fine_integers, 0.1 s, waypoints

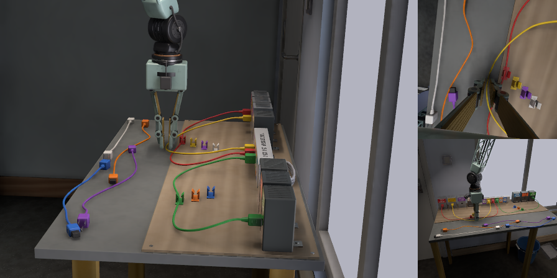R 524 619 824, 0 0 -100, 100 6 0, 12. Base. Camera 729 -1161 1330, -4 96 -27, 100 5 3
52378,61894,82363,-21512,-22893,-13,1236,0,0,0

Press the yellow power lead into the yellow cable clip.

52371,61883,82405,-21513,-22892,-36,23,-5,1,-2
